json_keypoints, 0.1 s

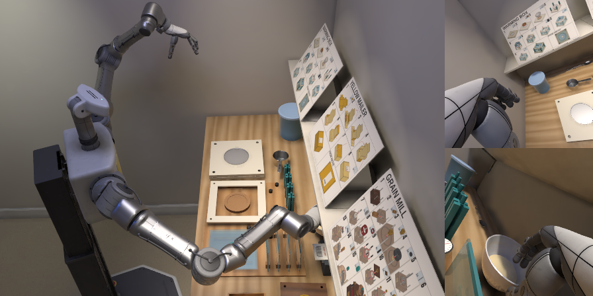R 806 -394 115, 32 14 -94, 86 38 35, 40, tips 14 23 134, 25 79 135, 7 79 135, -11 43 72. L 543 407 564, 0 0 -100, -100 0 0, 104, tips 9 10 133, 25 -112 135, 6 -113 135, -11 -113 131. Base. Camera 133 -1331 1432, 24 74 -63, 93 -35 -6
{"right": {"points": [768.5, -410.7, 227.1, 780.9, -405.1, 104.1, 832.0, -382.2, 124.9], "thumb": [14.0, 23.0, 134.0], "index": [25.5, 78.9, 135.4], "middle": [7.3, 79.0, 134.9], "ring": [-10.8, 43.1, 71.6]}, "left": {"points": [543.2, 407.5, 684.0, 481.0, 407.3, 564.2, 604.7, 407.3, 563.8], "thumb": [8.8, 10.0, 133.1], "index": [24.9, -112.4, 134.9], "middle": [6.5, -112.6, 135.3], "ring": [-11.3, -113.3, 131.3]}, "base": [0.0, 0.0, 0.000]}

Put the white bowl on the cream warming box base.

{"right": {"points": [772.0, -409.4, 207.0, 784.1, -403.8, 84.1, 835.5, -380.8, 104.8], "thumb": [14.2, 22.5, 133.6], "index": [25.4, 78.4, 135.4], "middle": [7.4, 79.1, 134.9], "ring": [-10.8, 43.0, 71.9]}, "left": {"points": [543.0, 407.4, 684.0, 480.9, 407.2, 564.2, 604.6, 407.2, 563.9]}}
